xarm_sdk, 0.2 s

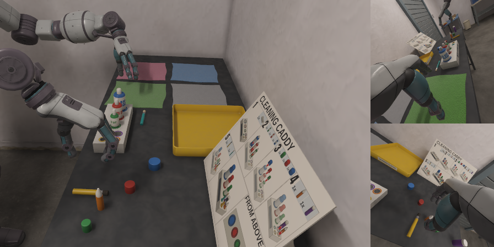R 685 -314 160, 1 1 -100, 100 -1 1, 63, tips 22 16 154, 30 99 154, 6 100 155. L 684 320 97, 14 -22 -96, -48 84 -26, 119, tips 21 14 152, 30 -130 154, 6 -130 154. Base. Camera 881 -876 611, 6 84 -54, 100 -3 6
right.set_servo_cartesian([685.0, -313.6, 159.6, 179.3, -0.6, 89.3])
right.set_gripper_position(449)
right.move_thumb(21.7, 16.3, 153.6)
right.move_index(30.0, 99.4, 154.5)
right.move_middle(5.6, 99.7, 154.6)
left.set_servo_cartesian([684.1, 320.0, 96.6, -164.8, 0.5, -150.2])
left.set_gripper_position(850)
left.move_thumb(21.5, 13.5, 151.9)
left.move_index(29.9, -129.6, 153.6)
left.move_middle(5.8, -130.2, 154.5)
base.move(0.0, 0.0, 0.0)

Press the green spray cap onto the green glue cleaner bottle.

right.set_servo_cartesian([685.2, -357.6, 152.6, 179.2, -0.6, 89.2])
right.set_gripper_position(448)
right.move_thumb(21.8, 15.9, 153.6)
right.move_index(30.0, 99.7, 154.3)
left.set_servo_cartesian([684.2, 320.0, 96.6, -164.8, 0.5, -150.2])
base.move(0.1, 0.1, 0.0)
